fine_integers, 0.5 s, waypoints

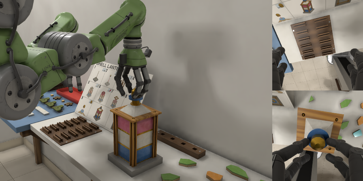R 478 56 274, 0 0 -100, 37 -93 0, 33, tips 19 -24 147, 18 25 147, -18 25 147, -18 -25 147. L 359 402 224, 0 0 -100, 0 -100 0, 126, tips 18 74 147, 18 -74 147, -18 -74 147, -18 74 147. Base. Camera 79 -736 561, 44 84 -30, 89 -46 1
47838,5581,27399,30854,5834,-57,3271,1877,-2362,14685,1842,2509,14682,-1842,2454,14678,-1842,-2452,14700,35875,40216,22360,31412,-4,-22,12610,1842,7400,14657,1842,-7408,14653,-1842,-7408,14653,-1842,7407,14654,0,0,0

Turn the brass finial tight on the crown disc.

47820,5578,27368,30859,5817,-59,869,1878,-653,14117,1842,237,13867,-1842,219,13877,-1842,-142,13850,35884,40214,22353,31422,-5,-7,12610,1842,7400,14657,1842,-7408,14654,-1842,-7408,14653,-1842,7407,14654,-4,-1,-1
